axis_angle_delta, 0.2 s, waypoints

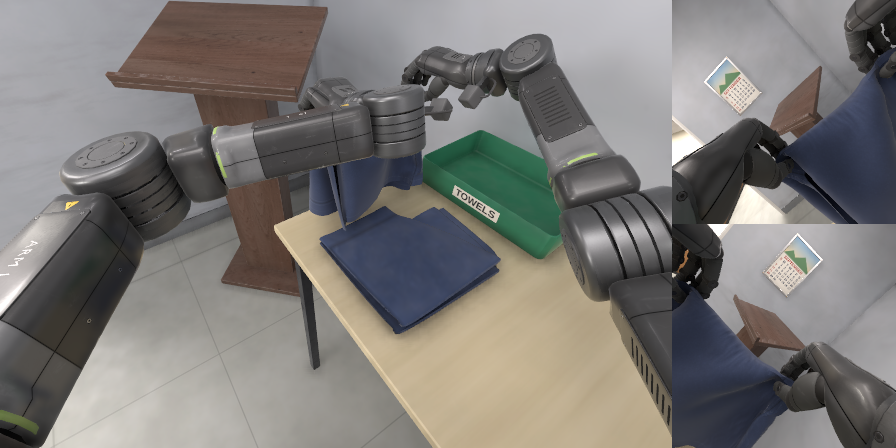R 771 -36 281, 42 39 -82, 46 68 56, 0, tips 19 44 122, 19 62 126, 4 57 125, -13 52 122, -28 55 109. L 634 111 279, 42 40 -82, -70 -43 -57, 1, tips 17 -43 122, 20 -60 126, 4 -58 125, -13 -54 122, -28 -54 109. Base. Head 9 41. Camera 106 13 566, 70 11 -70, 15 -99 -1

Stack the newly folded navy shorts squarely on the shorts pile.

right position: -0.7 -0.8 -2.6; rotation: -0.05 0.99 0.15 0.3; thumb: -0.1 2.1 -1.1; index: 0.1 -2.0 -0.7; middle: 0.0 -0.8 -0.4; ring: 0.0 0.0 0.0; little: 0.0 0.1 0.0
left position: -0.7 -0.8 -2.6; rotation: -0.14 0.32 0.94 0.7; gripper: 0.0; thumb: 0.2 -2.3 -1.2; index: 0.0 1.9 -0.8; middle: 0.1 0.7 -0.3; ring: 0.1 0.0 0.0; little: 0.0 -0.1 0.0
base: 0.0 0.0 0.0
